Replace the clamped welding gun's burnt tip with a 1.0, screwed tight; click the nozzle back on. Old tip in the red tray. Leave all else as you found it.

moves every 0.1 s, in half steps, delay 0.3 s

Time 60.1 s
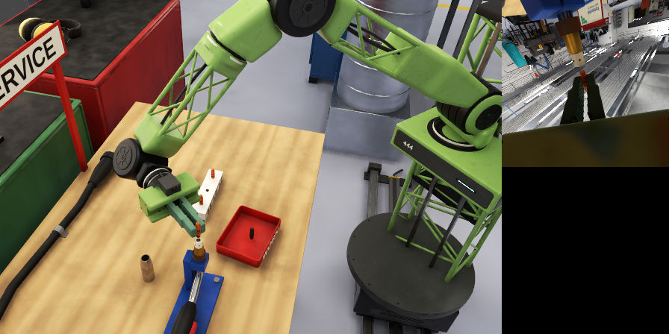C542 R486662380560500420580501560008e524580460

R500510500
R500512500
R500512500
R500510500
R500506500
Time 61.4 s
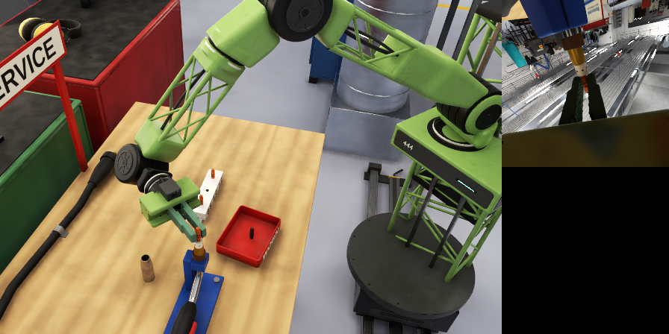C542 R486666380560500420580500560016e523583460

R500468500
R502458502506494511500
R506468501515484528500
R509482502523472545500
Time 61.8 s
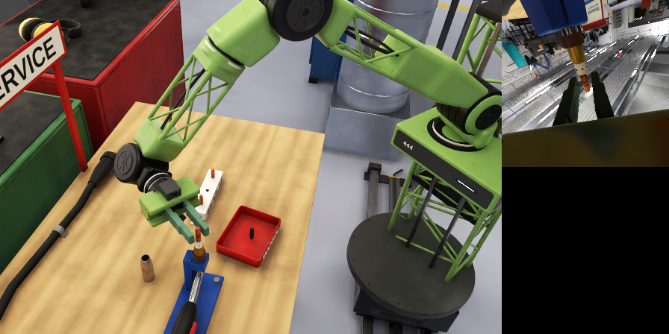C542 R486665380560500420580500560021e523582460

R509500504528464560500
R503510507529458568500
R502510508528454572500
R498510509524450575500
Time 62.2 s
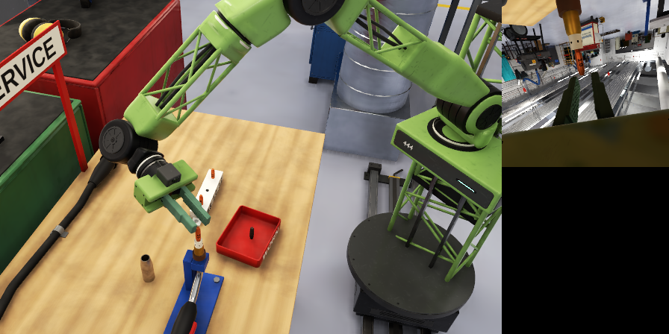C542 R487658380567520428572508569021e528574460

R496506509521448575500
R492504510519444576500
R489504508516440574500
R487502507516440572500
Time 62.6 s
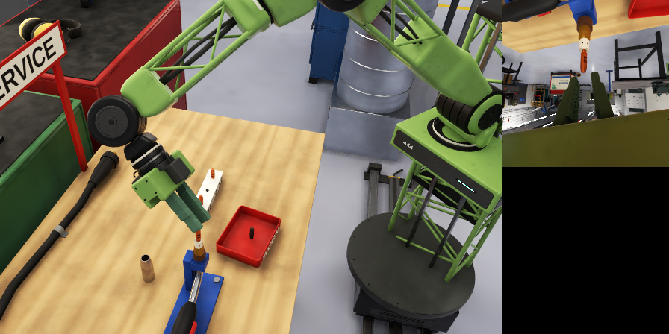C542 R487661382562567460536521591021e539565453

R484504503515442568500
R488514500511450555500
R494536499507466535500
R496550503505482517500
